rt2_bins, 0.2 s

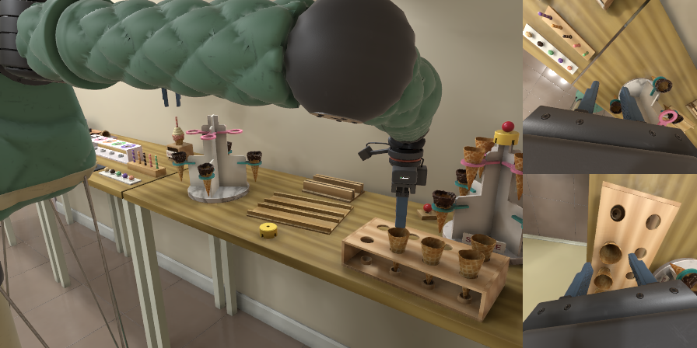R 626 -605 161, 0 0 -100, 87 49 0, 65. L 672 414 303, -1 0 -100, 64 -77 -1, 39. Base. Camera -132 -1004 555, 62 71 -33, 74 -67 -4

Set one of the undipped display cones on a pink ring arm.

0 128 128 120 128 128 128 105 128 128 128 128 128 128 165 128 128 128
